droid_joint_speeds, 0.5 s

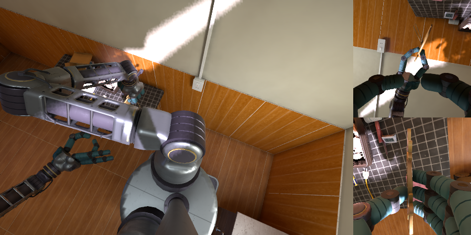R joints -16 84 -72 123 -63 -54 -109, 504 -480 277, 21 -6 -98, -96 17 -22, 1, tips 0 -22 231, 37 9 233, 0 8 234, -37 8 234. L joints 17 82 4 83 47 62 121, 560 -123 319, -26 -93 -25, 96 -23 -14, 30, tips 0 31 208, 37 -164 207, 0 -27 210, -37 -164 207. Torso joints 207. Camera 0 -52 1363, 14 -34 -93, -92 -39 0

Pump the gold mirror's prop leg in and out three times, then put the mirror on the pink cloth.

[-0.10, -0.22, 0.00, -0.11, -0.66, 0.05, 1.17, 1.00, 0.000, 0.000, 0.000, 0.000, 0.000, 0.000, 0.000, 0.000, 0.000, 0.000, 0.000, 0.000, 0.13, 0.11, 0.06, 0.01, 0.15, -0.01, 0.00, 0.85, 0.000, 0.000, 0.000, 0.000, 0.000, 0.000, 0.000, 0.000, 0.000, 0.000, 0.000, 0.000, -0.001]
